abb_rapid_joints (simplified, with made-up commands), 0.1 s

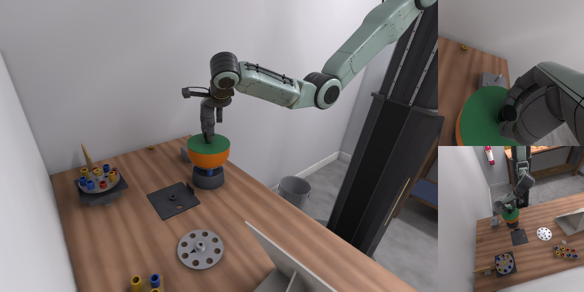R joints -4 39 70 -40 -114 89, 699 -82 1056, 0 0 -100, -17 -98 0, 26, tips 19 33 149, 31 79 150, 8 77 150, -13 52 67. Torso joints 783. Base. Camera 922 596 1401, -31 -82 -48, -94 34 3
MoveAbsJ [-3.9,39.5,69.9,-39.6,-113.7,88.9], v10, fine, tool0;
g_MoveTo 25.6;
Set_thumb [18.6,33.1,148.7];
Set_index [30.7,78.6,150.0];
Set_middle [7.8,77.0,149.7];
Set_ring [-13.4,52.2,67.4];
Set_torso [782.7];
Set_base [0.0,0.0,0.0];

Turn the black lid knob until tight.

MoveAbsJ [-4.0,39.3,70.1,-39.6,-113.3,88.4], v10, fine, tool0;
g_MoveTo 25.4;
Set_thumb [18.7,34.0,148.4];
Set_index [30.8,78.9,150.5];
Set_middle [7.8,76.8,148.5];
Set_ring [-13.4,52.3,67.4];
